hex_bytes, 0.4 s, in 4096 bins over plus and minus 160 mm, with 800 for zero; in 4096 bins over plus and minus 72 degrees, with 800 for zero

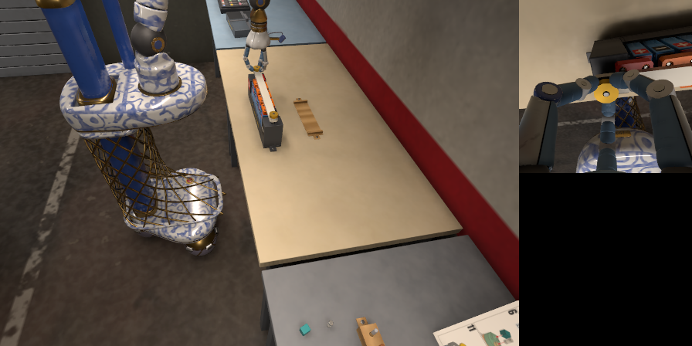R 11 617 1109, 0 100 -1, -45 -1 -89, 21, tips 0 -17 146, 17 4 145, -16 14 147. Base. Camera 1607, 2 75 66, 100 -3 0

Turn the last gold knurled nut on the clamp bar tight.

8088017E7800800800D4F8006CE8A89717A889B6EF9BC915800800800
